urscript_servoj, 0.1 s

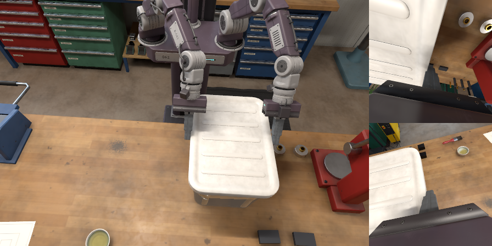R joints -26 41 74 -26 36 43, 617 15 244, 56 -1 -83, 0 -100 1, 0. L joints 18 35 85 20 28 -33, 616 325 245, 57 2 -82, -2 100 1, 0. Torso joints 757. Camera 1078 18 993, -57 -2 -82, -6 100 2
servoj([-0.4620, 0.7218, 1.2870, -0.4491, 0.6338, 0.7514]) # right
rq_move(255) # right
servoj([0.3177, 0.6149, 1.4833, 0.3574, 0.4812, -0.5760]) # left
rq_move(255) # left
set_torso([0.757])

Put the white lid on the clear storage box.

servoj([-0.4576, 0.7121, 1.3027, -0.4509, 0.6241, 0.7515]) # right
servoj([0.3280, 0.6178, 1.4744, 0.3639, 0.4903, -0.5889]) # left
